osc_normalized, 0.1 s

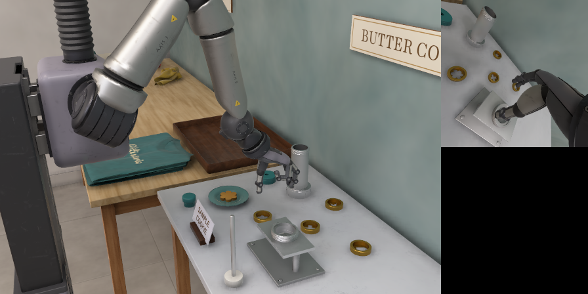R 433 -142 969, 0 0 -100, 100 -1 0, 67, tips 13 1 105, 20 80 106, 5 80 105, -8 34 55. Base. Camera -6 -982 1488, 31 86 -40, 93 -36 -3

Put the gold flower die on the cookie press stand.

[0.033, 0.133, -0.093, 0.000, 0.000, 0.000, -0.34, 0.000, 0.000, 0.000, 0.000, 0.000, 0.000, 0.000, -0.007, 0.000, 0.000, 0.000, 0.000, 0.000, 0.000, 0.000]
